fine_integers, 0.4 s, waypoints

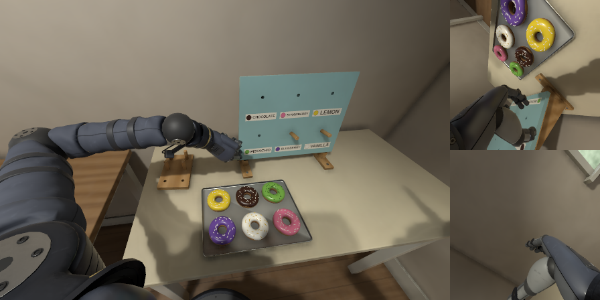R 473 -428 472, 100 2 -1, 2 -100 -3, 96, tips 15 -12 123, 21 106 124, 4 106 125, -13 107 122, -28 104 102. L 524 190 179, 94 2 -35, 20 78 59, 45, tips 15 -17 124, 24 -77 125, 7 -77 125, -10 -40 66, -22 -39 59. Head 24 42. Camera 127 34 534, 68 30 -67, 41 -91 0
47264,-42819,47175,-22138,120,-21836,9600,1494,-1202,12307,2112,10564,12424,394,10633,12532,-1255,10668,12163,-2815,10436,10223,52359,19039,17883,6366,18462,4718,4536,1495,-1659,12428,2400,-7688,12527,666,-7703,12538,-970,-3995,6572,-2158,-3931,5943,4186,7347

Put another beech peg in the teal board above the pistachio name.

47236,-42866,47160,-22144,134,-21831,9600,1492,-1200,12307,2112,10562,12425,393,10631,12533,-1256,10666,12164,-2816,10434,10224,47403,32450,15656,3311,21507,2005,4570,1511,-1686,12429,2392,-7673,12509,663,-7708,12534,-979,-4007,6483,-2088,-3910,5869,4157,7353
